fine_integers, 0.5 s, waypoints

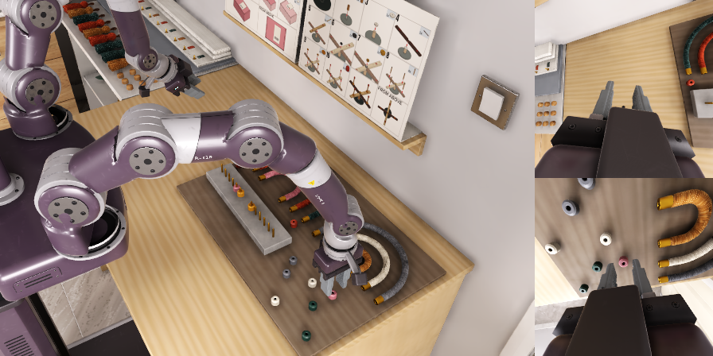R 496 -372 55, 1 0 -100, 100 0 1, 31. L 483 299 203, 67 18 -72, -18 -90 -39, 36. Base. Camera 36 -864 973, 37 64 -67, 86 -50 0
49630,-37164,5501,22138,22228,47,3079,48266,29874,20289,-26134,4543,-9789,3571,0,0,0

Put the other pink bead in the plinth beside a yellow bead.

49477,-37363,2542,22128,22219,57,3079,48271,29851,20294,-26139,4539,-9795,3571,11,9,0
